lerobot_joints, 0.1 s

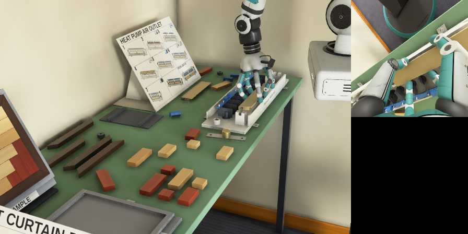R joints 37 30 130 -9 31 -14, 313 -219 79, -21 5 -98, 94 -25 -21, 67, tips 0 -17 150, 74 -24 147, 32 43 147, -32 43 147, -74 -24 147. Torso joints 741. Base. Camera 284 1420 688, 19 -90 -40, -98 -19 -3
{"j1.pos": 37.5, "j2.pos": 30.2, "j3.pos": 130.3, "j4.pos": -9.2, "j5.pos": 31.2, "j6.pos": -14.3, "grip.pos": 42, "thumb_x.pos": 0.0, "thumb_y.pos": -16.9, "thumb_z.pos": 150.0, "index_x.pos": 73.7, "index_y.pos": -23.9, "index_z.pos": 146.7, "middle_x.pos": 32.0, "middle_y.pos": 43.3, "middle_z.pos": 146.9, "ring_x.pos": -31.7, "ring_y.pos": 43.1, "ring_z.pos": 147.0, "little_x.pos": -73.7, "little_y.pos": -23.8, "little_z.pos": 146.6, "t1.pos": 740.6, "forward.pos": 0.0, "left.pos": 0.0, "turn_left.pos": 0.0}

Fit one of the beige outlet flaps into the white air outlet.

{"j1.pos": 37.3, "j2.pos": 31.2, "j3.pos": 129.8, "j4.pos": -9.3, "j5.pos": 30.8, "j6.pos": -13.9, "grip.pos": 33, "thumb_x.pos": 0.0, "thumb_y.pos": -11.3, "thumb_z.pos": 146.6, "index_x.pos": 73.9, "index_y.pos": -23.9, "index_z.pos": 146.7, "middle_x.pos": 30.0, "middle_y.pos": 38.8, "middle_z.pos": 146.6, "ring_x.pos": -29.1, "ring_y.pos": 38.7, "ring_z.pos": 145.7, "little_x.pos": -73.9, "little_y.pos": -23.8, "little_z.pos": 146.6, "t1.pos": 740.6, "forward.pos": -0.1, "left.pos": 0.1, "turn_left.pos": 0.0}
